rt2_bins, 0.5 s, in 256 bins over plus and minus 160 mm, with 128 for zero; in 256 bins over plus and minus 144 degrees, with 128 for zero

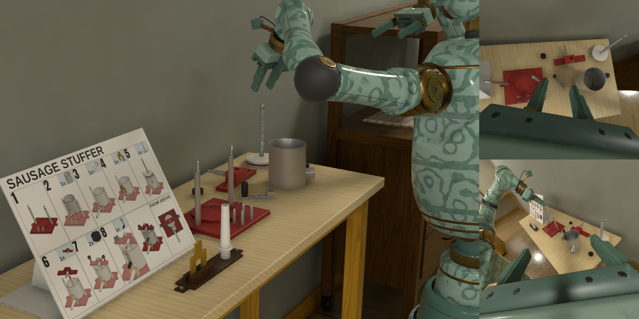R 382 -98 413, 24 89 -39, 95 -30 -11, 110. L 430 368 325, 50 -3 -86, -7 -100 0, 40. Base. Camera -841 1689 727, 68 -66 -31, -70 -72 0

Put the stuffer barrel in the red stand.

0 128 128 128 128 128 128 0 155 73 48 129 139 128 163 128 128 128
